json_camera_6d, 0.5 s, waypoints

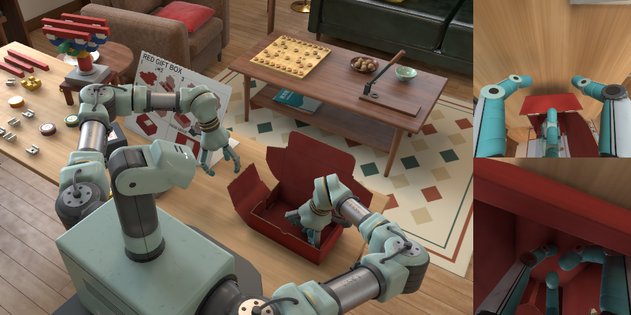R 206 218 1327, -13 56 82, -74 49 -46, 9, tips 0 1 146, 16 10 108, -16 10 109. L -37 26 1390, 27 78 57, 13 -62 78, 72, tips 0 43 146, 38 -22 146, -38 -22 147. Base. Camera 1806, 0 -74 -67
{"right": {"position": [0.206, 0.218, 1.327], "rotation": [0.653, 0.671, -0.351, -0.745, 0.488, -0.455], "gripper": 0.009, "thumb": [0.000, 0.001, 0.146], "index": [0.016, 0.010, 0.108], "middle": [-0.016, 0.010, 0.109]}, "left": {"position": [-0.037, 0.026, 1.390], "rotation": [-0.955, 0.131, 0.266, 0.132, -0.616, 0.777], "gripper": 0.072, "thumb": [0.000, 0.043, 0.146], "index": [0.038, -0.022, 0.146], "middle": [-0.038, -0.022, 0.147]}, "base": [0.000, 0.000, 0.000]}

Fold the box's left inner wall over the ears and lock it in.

{"right": {"position": [0.205, 0.227, 1.332], "rotation": [0.652, 0.669, -0.357, -0.746, 0.482, -0.460], "gripper": 0.019, "thumb": [0.000, -0.013, 0.153], "index": [0.016, 0.010, 0.108], "middle": [-0.016, 0.010, 0.108]}, "left": {"position": [-0.027, 0.068, 1.424], "rotation": [-0.850, 0.347, 0.397, 0.194, -0.495, 0.847], "gripper": 0.072, "thumb": [0.000, 0.044, 0.147], "index": [0.039, -0.023, 0.147], "middle": [-0.039, -0.023, 0.147]}, "base": [0.000, 0.000, 0.000]}
